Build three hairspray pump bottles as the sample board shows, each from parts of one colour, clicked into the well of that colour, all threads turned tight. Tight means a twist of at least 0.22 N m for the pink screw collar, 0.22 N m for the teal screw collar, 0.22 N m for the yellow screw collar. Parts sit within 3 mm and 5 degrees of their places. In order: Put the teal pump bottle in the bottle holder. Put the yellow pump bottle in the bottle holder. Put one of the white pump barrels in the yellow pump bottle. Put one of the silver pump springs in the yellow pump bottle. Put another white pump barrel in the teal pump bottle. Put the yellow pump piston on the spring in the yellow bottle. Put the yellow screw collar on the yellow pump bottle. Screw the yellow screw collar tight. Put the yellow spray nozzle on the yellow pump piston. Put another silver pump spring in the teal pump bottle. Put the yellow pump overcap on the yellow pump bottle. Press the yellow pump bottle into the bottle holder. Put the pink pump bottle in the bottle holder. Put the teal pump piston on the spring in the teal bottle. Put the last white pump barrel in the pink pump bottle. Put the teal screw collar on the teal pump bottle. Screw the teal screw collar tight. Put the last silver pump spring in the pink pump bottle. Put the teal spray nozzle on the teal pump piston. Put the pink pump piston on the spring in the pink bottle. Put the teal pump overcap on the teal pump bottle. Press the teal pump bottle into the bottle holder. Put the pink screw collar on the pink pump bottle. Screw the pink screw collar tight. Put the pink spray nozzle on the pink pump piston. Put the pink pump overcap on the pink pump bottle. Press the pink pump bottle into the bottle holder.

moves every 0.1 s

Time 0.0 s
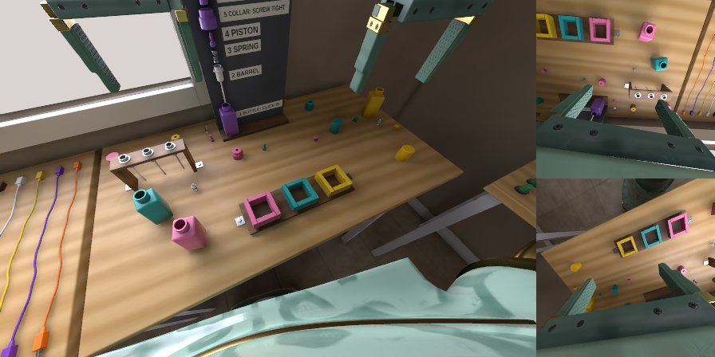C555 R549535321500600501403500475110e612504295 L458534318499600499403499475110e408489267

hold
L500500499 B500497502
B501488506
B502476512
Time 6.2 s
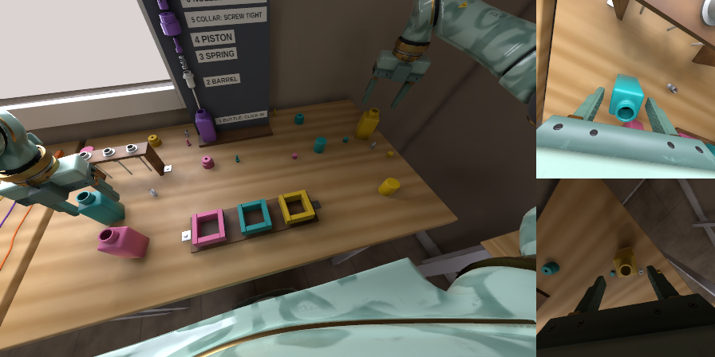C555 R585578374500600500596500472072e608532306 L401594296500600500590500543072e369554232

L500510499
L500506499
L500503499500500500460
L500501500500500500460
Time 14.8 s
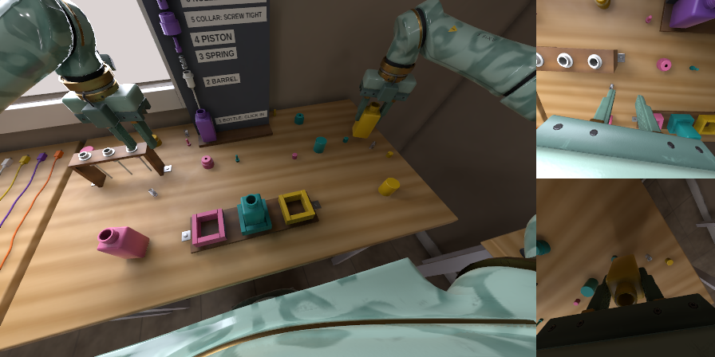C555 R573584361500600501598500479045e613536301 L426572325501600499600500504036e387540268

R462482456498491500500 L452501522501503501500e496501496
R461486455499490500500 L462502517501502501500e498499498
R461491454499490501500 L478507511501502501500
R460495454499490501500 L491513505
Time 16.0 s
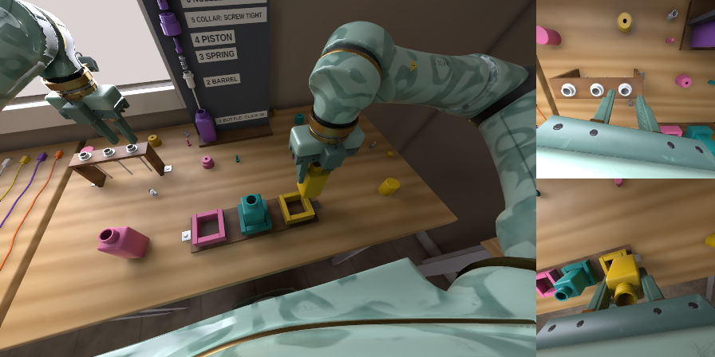C555 R523579305500600500598500522045e595538315 L412576331500600500600500500036e386543267

R482510479500495500500
R491516491500497501500
R498512497
hold
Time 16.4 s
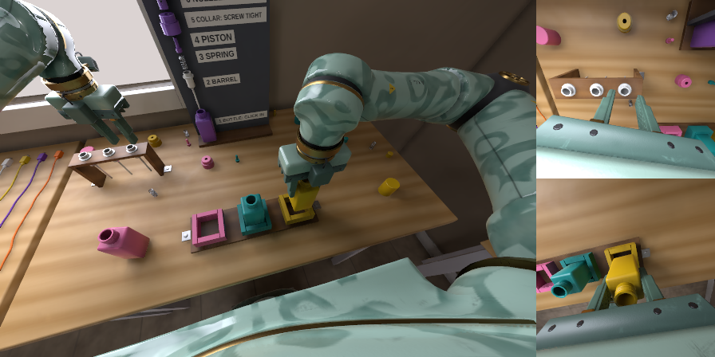C555 R519584301500600500597500525045e589541317 L412576331500600500600500500036e386543267

hold
R499499499
hold
hold
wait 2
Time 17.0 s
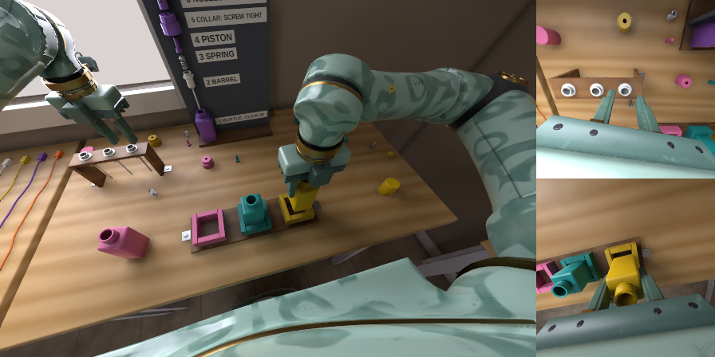C555 R519584301500600500597500525045e589541317 L412576331500600500600500500036e386543267

R498501500
R497503501
R497504501
R498504501
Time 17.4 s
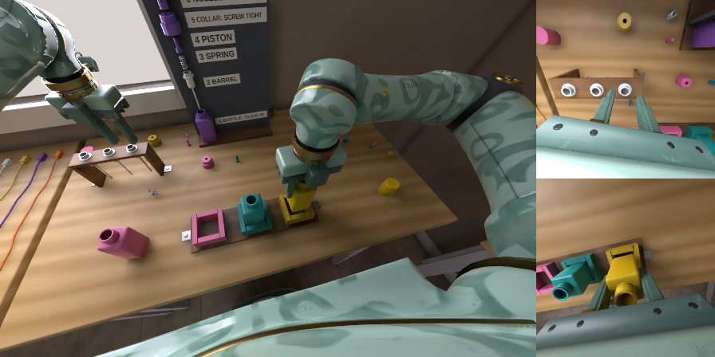C555 R518586301500600500597500525045e588542317 L412576331500600500600500500036e386543267

R499505500
R500507500
R500512499
R500516499
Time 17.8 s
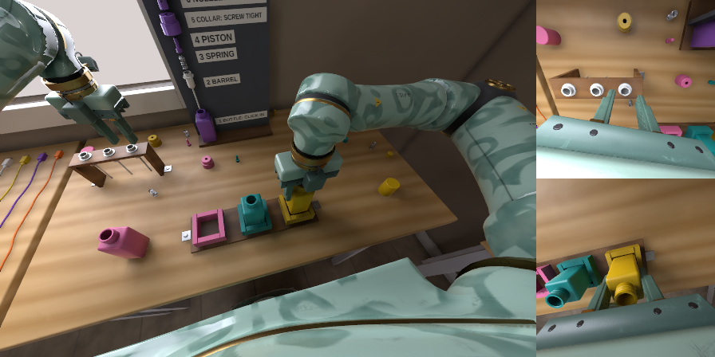C555 R518590301500600500597500525045e588544317 L412576331500600500600500500036e386543267

R500514500
R500510500
R500508500
R500509500
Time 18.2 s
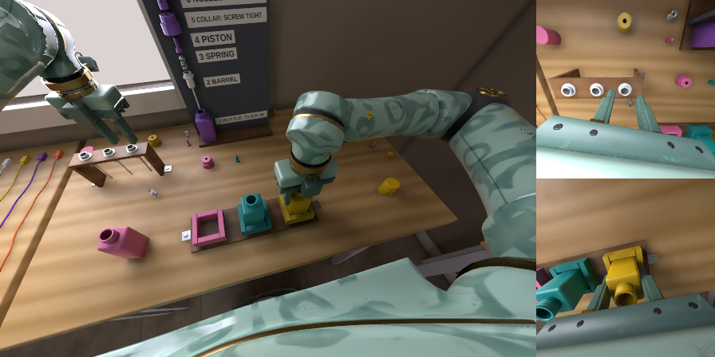C555 R518595301500600500597500525045e588547316 L412576331500600500600500500036e386543267

R500509500
R500511500
R500512500
R500510500
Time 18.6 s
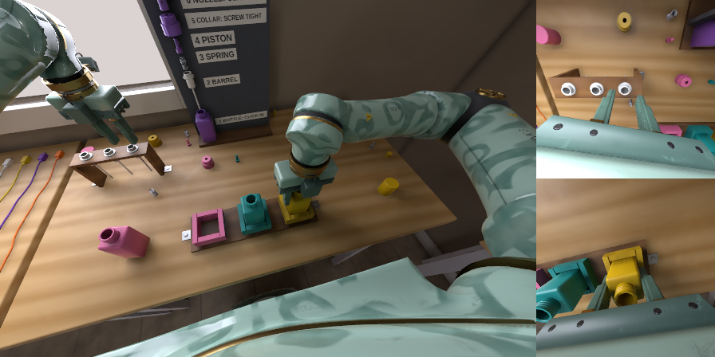C555 R518595302500600500597500525045e588548317 L412577332500600500600500500036e386543268

R500507500
R500504500
hold
R500503500
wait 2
R500502500
R500500500
R500499500
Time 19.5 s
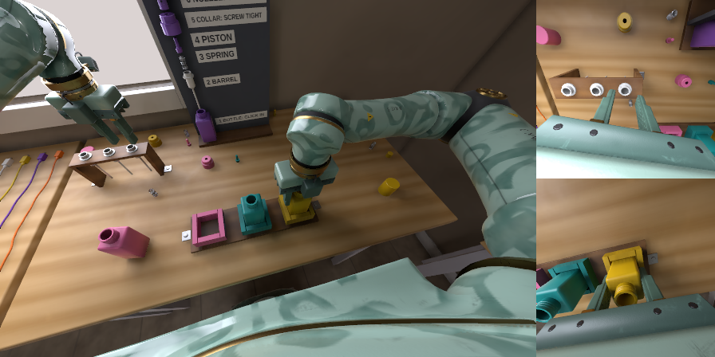C555 R518595301500600500597500525045e589547316 L412576331500600500600500500036e386543267

R500497499
hold
hold
hold
R500498500 L499505500
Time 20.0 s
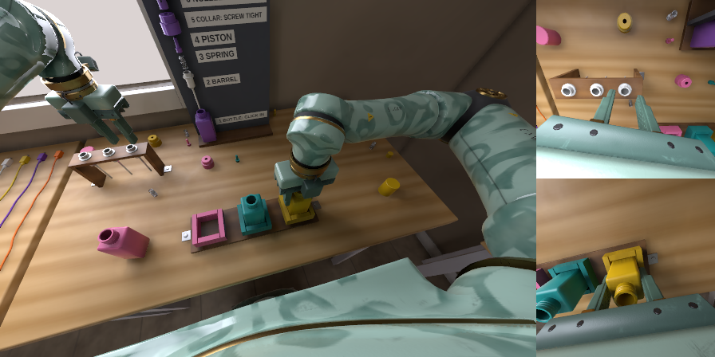C555 R518595301500600500597500525045e589547316 L412576331500600500600500500036e386543267

R500499500500500500523 L499511501
R500500500 L499513501
L500511501
L500507500
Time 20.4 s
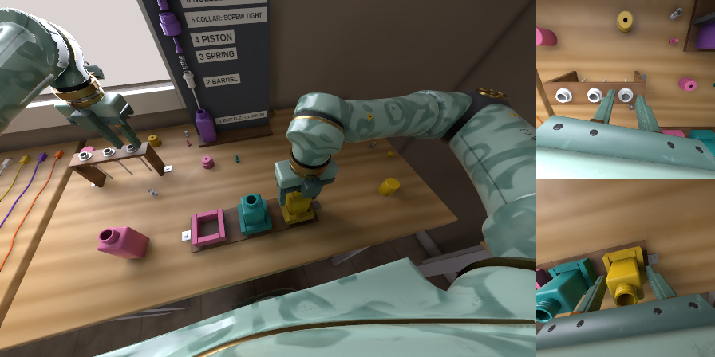C555 R518595301500600500597500525068e589547316 L411581332500600500600500500036e387547267

L500504499500500500478
L500502499
R500497499
R500487499
